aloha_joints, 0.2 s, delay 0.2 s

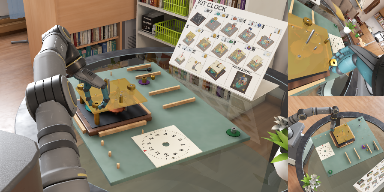R joints -41 54 -20 42 -17 102 114, 528 191 102, 0 0 -100, 2 -100 0, 19, tips 13 23 104, 20 55 106, 5 55 105. Torso joints 229. Base. Camera -297 -236 649, 83 28 -49, 34 -94 3
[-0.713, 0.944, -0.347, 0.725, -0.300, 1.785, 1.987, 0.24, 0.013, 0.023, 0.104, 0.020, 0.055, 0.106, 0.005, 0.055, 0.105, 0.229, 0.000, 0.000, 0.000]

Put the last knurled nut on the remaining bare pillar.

[-0.764, 0.832, -0.346, 0.928, -0.365, 1.619, 1.892, 0.31, 0.012, 0.020, 0.104, 0.021, 0.058, 0.106, 0.005, 0.058, 0.105, 0.229, 0.000, 0.000, 0.000]
